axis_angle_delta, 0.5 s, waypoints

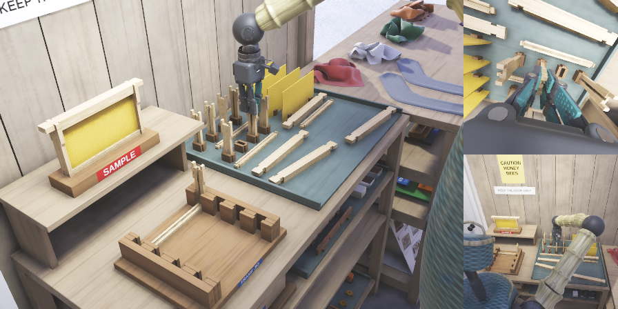R 793 -276 987, 0 0 -100, 0 100 0, 10. Base. Camera 83 707 1614, 53 -65 -55, -80 -60 -5

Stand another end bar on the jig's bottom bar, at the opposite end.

position: -0.3 0.6 5.4; rotation: 0.04 -0.03 1.00 2.2; gripper: 0.0
base: 0.0 0.0 0.0
